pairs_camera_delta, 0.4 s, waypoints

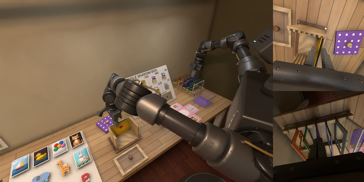R 528 -139 1276, -20 90 40, 54 44 -72, 1. L -125 193 811, 4 84 54, -54 -43 72, 18. Base. Camera 721, -5 -83 -55

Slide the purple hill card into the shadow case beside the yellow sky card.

R: position x=-21 y=-113 z=-99 rotation rx=+5.1 ry=-1.7 rz=+3.0 grip=-1 | L: position x=+29 y=-115 z=-57 rotation rx=+7.7 ry=-2.2 rz=+3.4 | base forward=+0 left=+0 turn_left=+0.0
